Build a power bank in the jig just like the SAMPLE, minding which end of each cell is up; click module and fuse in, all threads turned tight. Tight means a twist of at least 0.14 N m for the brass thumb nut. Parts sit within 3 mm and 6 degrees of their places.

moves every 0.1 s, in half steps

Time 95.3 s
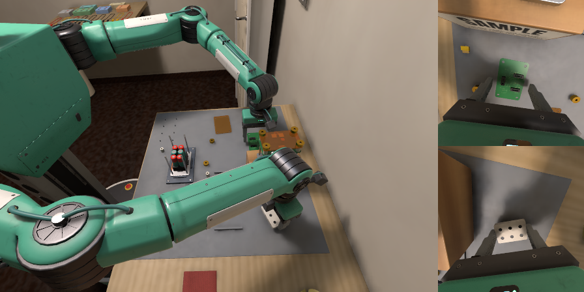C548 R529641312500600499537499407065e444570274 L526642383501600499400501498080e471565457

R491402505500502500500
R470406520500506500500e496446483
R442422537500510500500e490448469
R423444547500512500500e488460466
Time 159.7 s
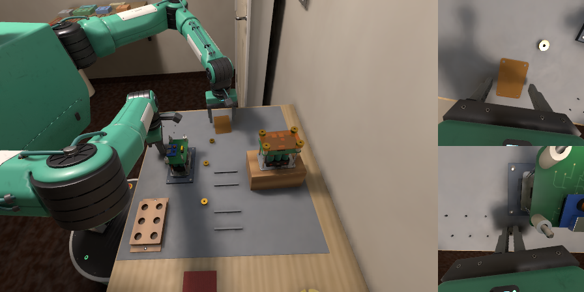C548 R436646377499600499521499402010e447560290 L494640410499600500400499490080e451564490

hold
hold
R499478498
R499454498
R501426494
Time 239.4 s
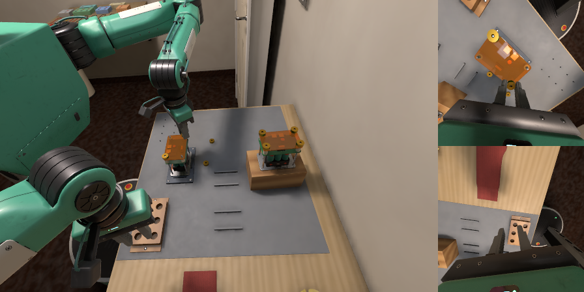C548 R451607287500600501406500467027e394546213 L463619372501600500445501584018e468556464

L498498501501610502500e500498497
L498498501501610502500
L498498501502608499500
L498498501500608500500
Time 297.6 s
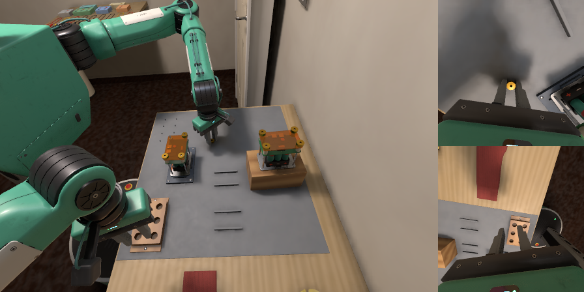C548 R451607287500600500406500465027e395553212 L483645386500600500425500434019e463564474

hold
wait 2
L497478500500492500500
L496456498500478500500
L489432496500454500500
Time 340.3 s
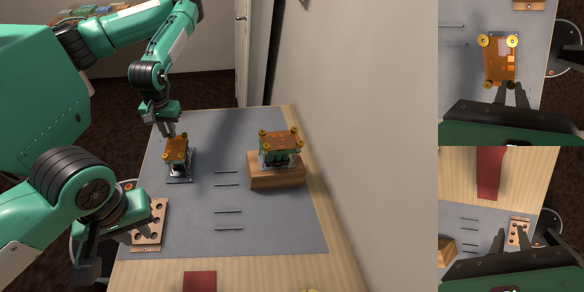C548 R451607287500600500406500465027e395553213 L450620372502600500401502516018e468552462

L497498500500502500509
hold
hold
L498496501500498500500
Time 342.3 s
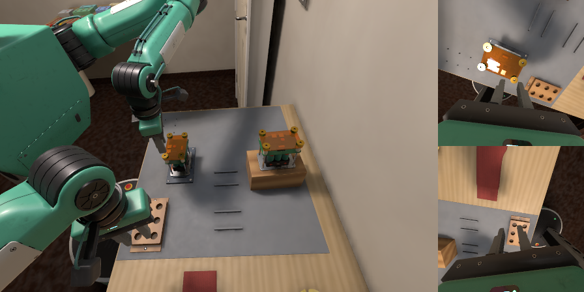C548 R451607287500600500406500465027e395553213 L450611351500600500529500404027e473539440

L498516488499452498500
L497518497500474500500
hold
hold
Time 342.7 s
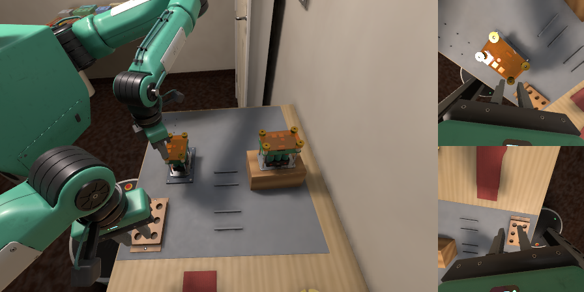C548 R451607287500600500406500465027e395553213 L450615350500600500552500414027e474540437

L498498501
hold
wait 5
L498502501500504500500
L497506503499508498500
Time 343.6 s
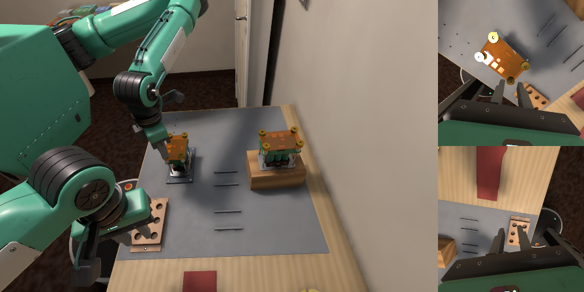C548 R451607287500600500406500465027e395553213 L450615349500600500550500413027e474540437

L497512503497512500500
L497516503498512501500
L498518504
L500516503500502500500
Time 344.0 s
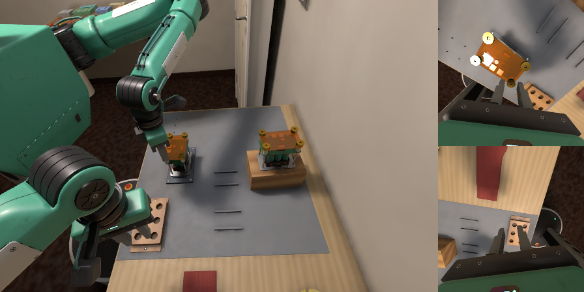C548 R451607287500600500406500465027e395553213 L450619350500600499544499410027e474543438

L498510501
hold
hold
L498498501500500500473
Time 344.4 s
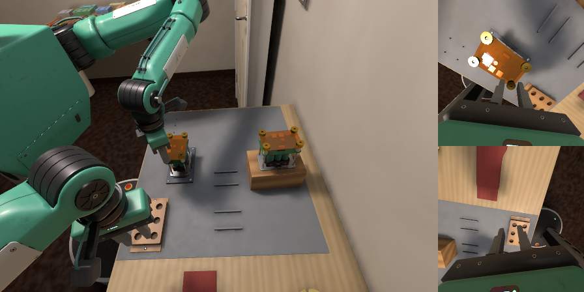C548 R451607287500600500406500465027e395553213 L450620350500600499543499410027e475544437

hold
hold
hold
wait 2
L498498501499544498500e499498498
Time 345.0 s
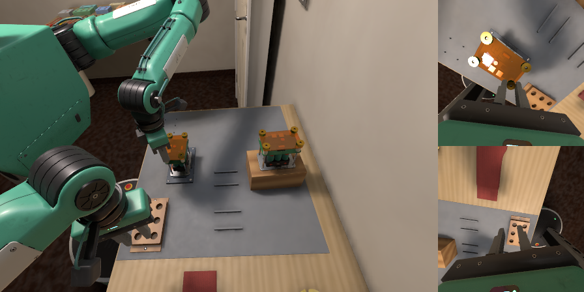C548 R451607287500600500406500465027e395553213 L450620350500600499543499410019e475544437

L498498501499590498500
L498498501500606500500
L498498501502606499500e504512502
L498498501499606498500
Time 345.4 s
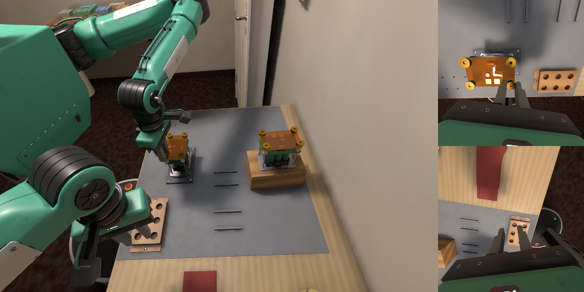C548 R451607287500600500406500465027e395553213 L450620350500600499472499404018e475545437

L498498501499602498500e500504500
L498498501500578500500
L498498501500552500500
L498498501500476500500
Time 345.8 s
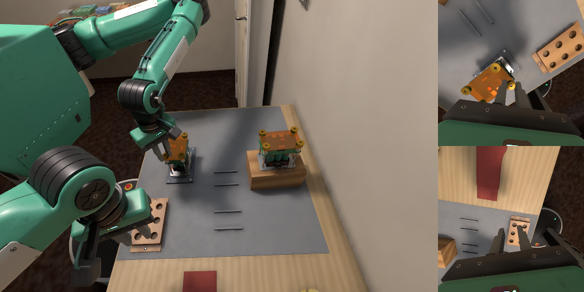C548 R451607287500600500406500465027e395553213 L450620350500600499423500436018e475546438

hold
hold
hold
hold
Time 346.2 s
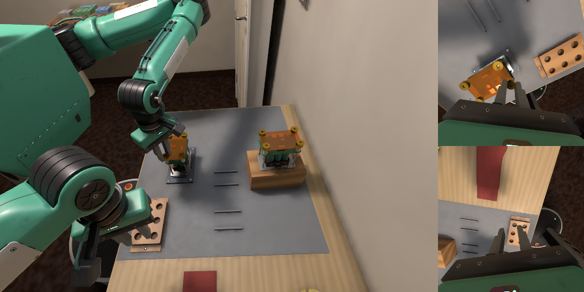C548 R451607287500600500406500465027e395553213 L450620350500600499436500423018e475546438

L497498503499542498500
L497498503499584498500e500506500
L498498501500600500500
L497498500500602500500
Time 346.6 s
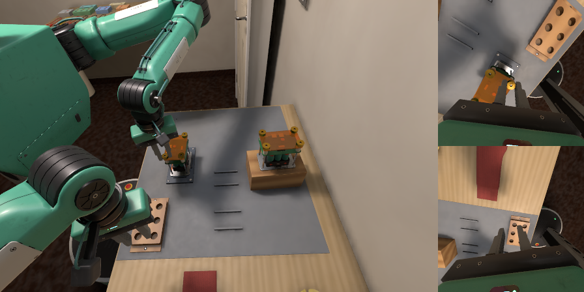C548 R451607287500600500406500465027e395553213 L450620350500600499404500472019e475547438

L497498500500602500500e502508499
L497498500500600500500
L497498500499586498500
L497498503499566498500e500504503
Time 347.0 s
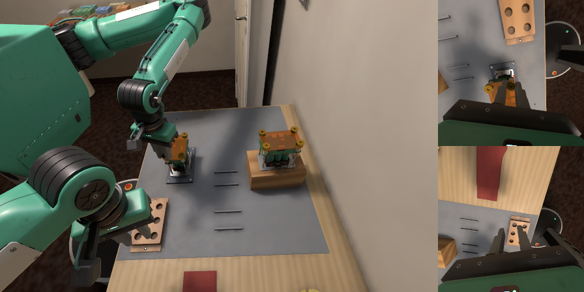C548 R451607287500600500406500465027e395553213 L450620350500600499408501539018e475549438

L497500503500546500500
L497500503500534500500
L497498503500524500500
L497498503500514500500
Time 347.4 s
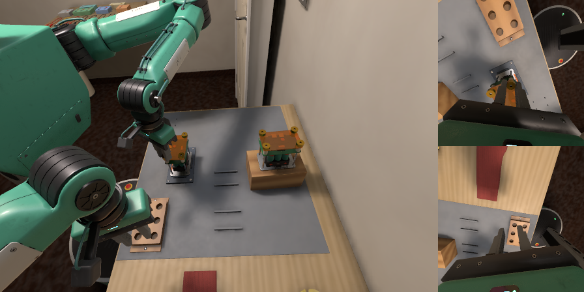C548 R451607287500600500406500465027e395553213 L450620350500600499419501558019e475549438

hold
hold
L496498501500502500510
L496498501500502500509
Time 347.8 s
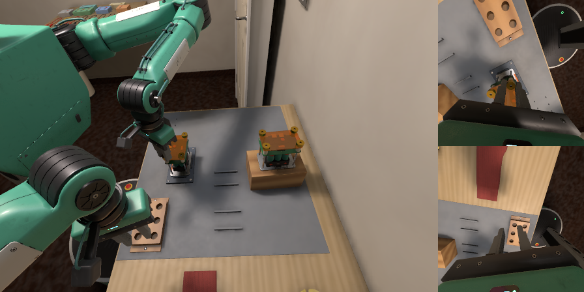C548 R451607287500600500406500465027e395553213 L450620350500600499420501560029e475549438

hold
hold
L501496502
L500480503
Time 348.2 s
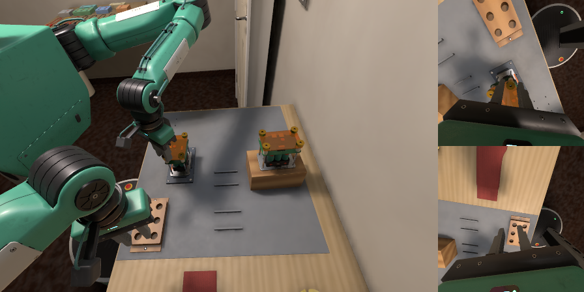C548 R451607287500600500406500465027e395553213 L450620350500600499420501560028e475549438

L499460506
L500434516
L501416530e482454535
L504416549
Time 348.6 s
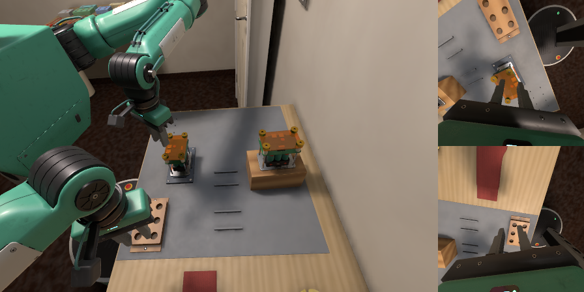C548 R451607287500600500406500465027e395553213 L451604354501600499420501560028e473542443

L506426565
L509438578
L511448586
L509462593e453500598
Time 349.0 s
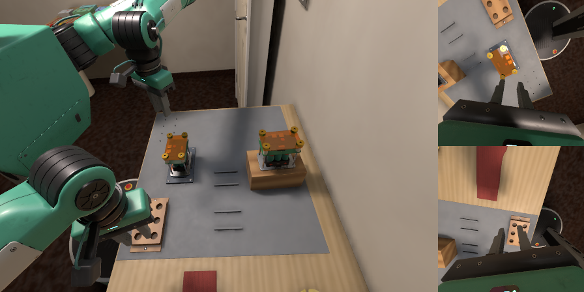C548 R451607287500600500406500465027e395553213 L453592372501600499420501560028e465538462

L509474596e447506597
L508490592
L507502582
L507514556501500502500
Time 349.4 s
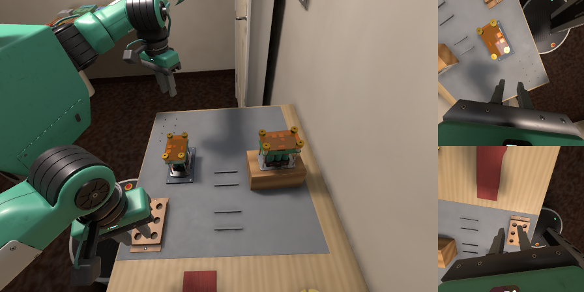C548 R451607287500600500406500465027e395553212 L455590390501600499420501560028e454541482

L503518529
L499512508
hold
hold
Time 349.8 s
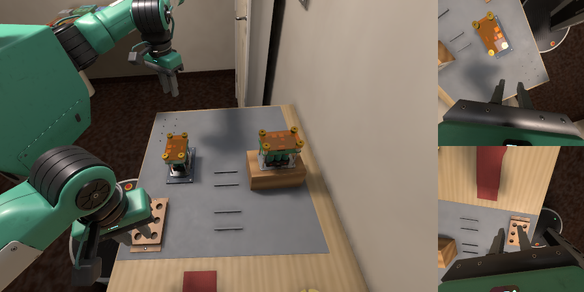C548 R451607287500600500406500465027e395553213 L455593392500600499420501560028e452544486

L498498501
hold
hold
hold
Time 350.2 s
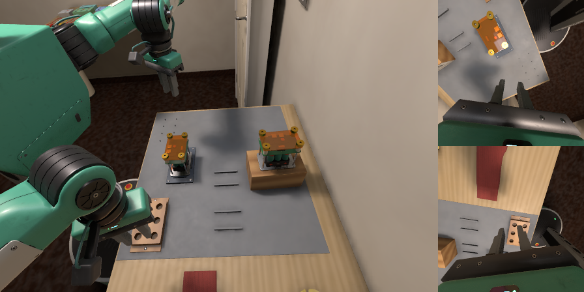C548 R451607287500600500406500465027e395553213 L455593393500600499420501560028e451544486

hold
hold
hold
hold
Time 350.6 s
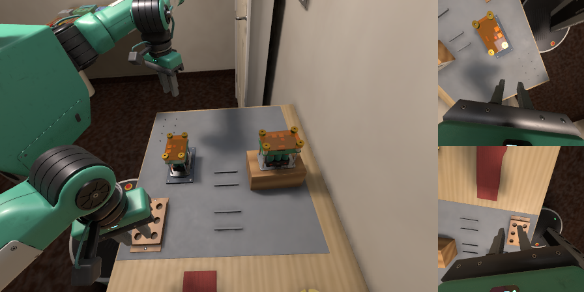C548 R451607287500600500406500465027e395553213 L455593393500600499420501560028e451544486

hold
hold
hold
hold
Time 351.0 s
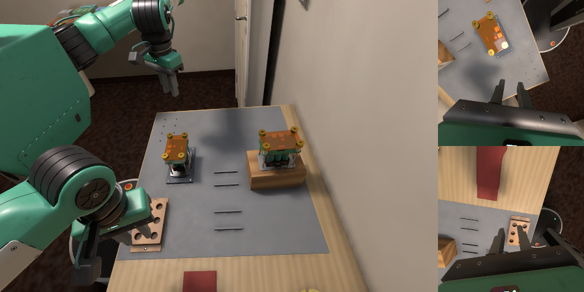C548 R451607287500600500406500465027e395553213 L455593393500600499420501560028e451544486

done
